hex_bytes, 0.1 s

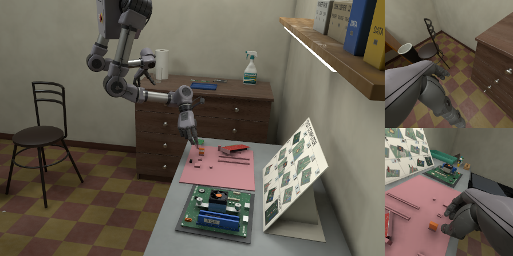R 42 631 1396, 32 95 -4, -12 0 -99, 19, tips 15 30 125, 22 64 125, 5 64 125, -11 40 66, -27 38 60. L -274 574 2106, 35 92 17, 89 -27 -37, 96, tips 15 12 123, 26 -105 124, 5 -106 125, -16 -106 122, -40 -102 103. Base. Camera 713, 2 38 93, 100 -4 0

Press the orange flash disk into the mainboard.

800800800800800800C8F800800800800800800800800800800800800800800800800800800800800800000800800800800800800800800800800800800800800800800800800
